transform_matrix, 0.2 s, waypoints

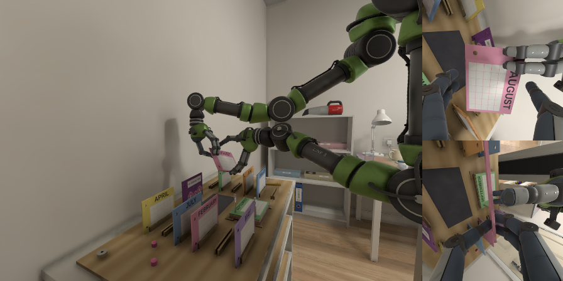R 601 64 218, -67 21 -71, -73 -2 68, 0, tips 0 -8 144, 12 8 146, -12 8 146. L 554 33 200, 78 -1 -62, 58 -36 73, 118, tips 0 68 146, 12 -67 147, -12 -67 147. Base. Camera 242 731 357, 48 -87 -11, -88 -48 -3
right matrix: -0.129 -0.729 -0.672 0.601 -0.978 -0.018 0.208 0.064 -0.163 0.684 -0.711 0.218; gripper: 0.000; thumb: 0.000 -0.008 0.144; index: 0.012 0.008 0.146; middle: -0.012 0.008 0.146
left matrix: 0.232 0.577 0.783 0.554 0.933 -0.360 -0.011 0.033 0.276 0.733 -0.622 0.200; gripper: 0.118; thumb: 0.000 0.068 0.146; index: 0.012 -0.067 0.147; middle: -0.012 -0.067 0.147
base: 0.000 0.000 0.000

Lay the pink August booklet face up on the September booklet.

right matrix: -0.130 -0.728 -0.673 0.601 -0.978 -0.017 0.207 0.064 -0.163 0.685 -0.710 0.218; thumb: 0.000 0.005 0.138; index: 0.012 -0.005 0.140; middle: -0.012 -0.004 0.140
left matrix: 0.243 0.575 0.781 0.569 0.926 -0.376 -0.011 0.033 0.288 0.727 -0.624 0.189; middle: -0.012 -0.066 0.146
